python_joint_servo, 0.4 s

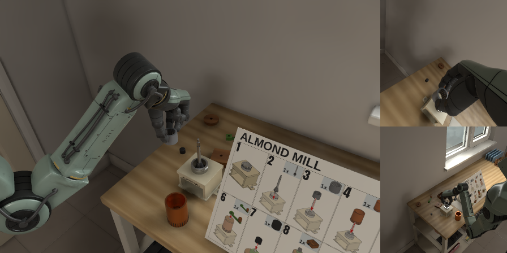R joints 35 14 119 25 -103 -30, 535 -202 215, 0 0 -100, 99 12 0, 30, tips 20 31 148, 31 80 150, 8 81 150, -13 51 67. Torso joints 752. Camera 24 -589 727, 66 42 -62, 49 -87 -6
arm.servo_j([0.615, 0.243, 2.076, 0.428, -1.789, -0.521])
arm.gripper.move(0.030)
arm.move_thumb(0.020, 0.031, 0.148)
arm.move_index(0.031, 0.080, 0.150)
arm.move_middle(0.008, 0.081, 0.150)
arm.move_ring(-0.013, 0.051, 0.067)
torso.move(0.752)

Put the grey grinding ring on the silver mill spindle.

arm.servo_j([0.648, 0.378, 1.963, 0.390, -1.783, -0.474])
arm.gripper.move(0.015)
arm.move_thumb(0.020, 0.043, 0.146)
arm.move_index(0.030, 0.074, 0.149)
arm.move_middle(0.008, 0.076, 0.148)
